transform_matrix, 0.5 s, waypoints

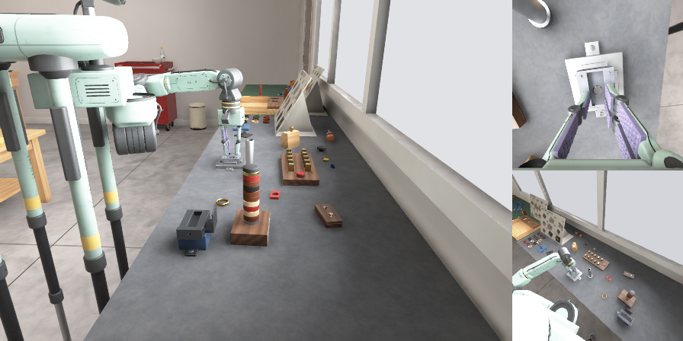R 522 184 50, 1 0 -100, -93 37 0, 24. Base. Camera 377 -977 417, 18 92 -36, 98 -20 0
matrix: -0.372 -0.928 0.005 0.522 -0.928 0.372 -0.001 0.184 -0.001 -0.005 -1.000 0.050; gripper: 0.024
base: 0.000 0.000 0.000

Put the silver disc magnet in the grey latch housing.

matrix: -0.250 -0.968 0.005 0.503 -0.968 0.250 0.000 0.185 -0.001 -0.005 -1.000 0.053; gripper: 0.044
